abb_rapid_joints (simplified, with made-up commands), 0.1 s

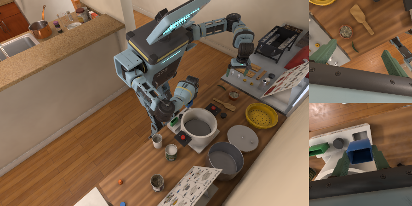R joints 97 10 -101 116 76 -83 -74, 302 16 161, 0 0 -100, -2 100 0, 49. L joints 121 62 -100 112 97 -90 4, 439 321 311, 0 -1 -100, -71 -71 0, 105. Torso joints 474. Base. Camera 782 -665 1209, -49 37 -79, 67 74 -7
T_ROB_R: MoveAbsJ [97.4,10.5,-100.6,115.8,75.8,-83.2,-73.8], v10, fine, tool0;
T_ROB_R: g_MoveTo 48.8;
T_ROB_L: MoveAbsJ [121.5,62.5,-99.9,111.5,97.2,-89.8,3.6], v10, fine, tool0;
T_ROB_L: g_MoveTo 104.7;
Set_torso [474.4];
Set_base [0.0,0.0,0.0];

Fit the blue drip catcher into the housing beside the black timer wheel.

T_ROB_R: MoveAbsJ [97.0,10.3,-101.7,115.2,74.9,-82.3,-73.9], v50, fine, tool0;
T_ROB_R: g_MoveTo 38.8;
T_ROB_L: MoveAbsJ [121.6,62.5,-99.8,111.6,97.3,-89.9,3.6], v10, fine, tool0;
Set_base [0.0,-0.2,0.0];
